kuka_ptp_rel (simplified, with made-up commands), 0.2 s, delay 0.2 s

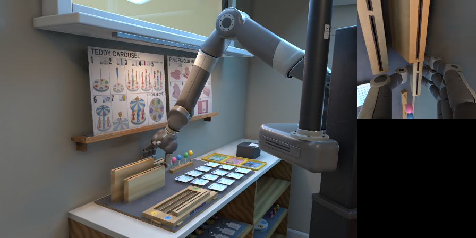R joints -36 50 1 104 -18 -4 17, 597 403 84, 39 32 -87, 67 55 50, 17, tips 0 -21 175, 30 19 177, 0 19 177, -30 19 177. Torso joints 802. Base. Camera -671 697 478, 94 -30 -14, -30 -95 3

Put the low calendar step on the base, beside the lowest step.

PTP_REL {A1 -0.02, A2 -0.19, A3 -0.01, A4 0.15, A5 0.01, A6 0.03, A7 -0.01}
GRIP(2.4)
